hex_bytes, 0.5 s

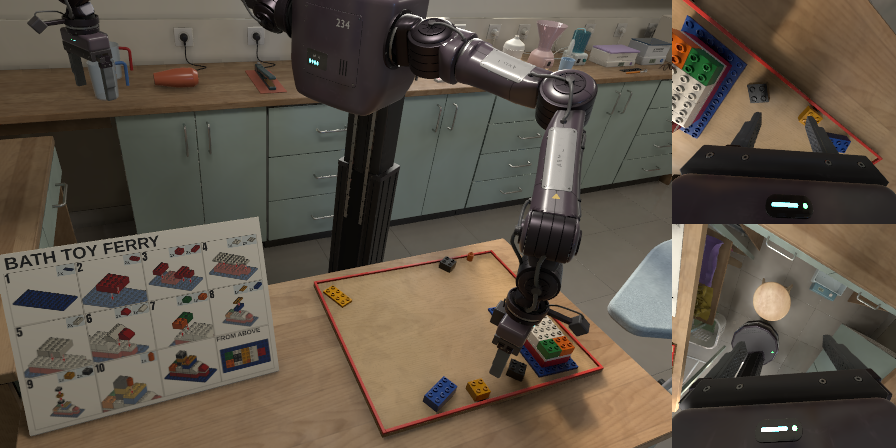R -511 417 1068, 0 100 0, -80 0 61, 110. L 375 703 599, 0 100 0, -60 0 -80, 63. Base. Camera 779, 5 57 82, 100 -8 0

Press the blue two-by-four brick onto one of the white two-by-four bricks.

806804803800800800000513CC58F07FE80396D6D3800800800
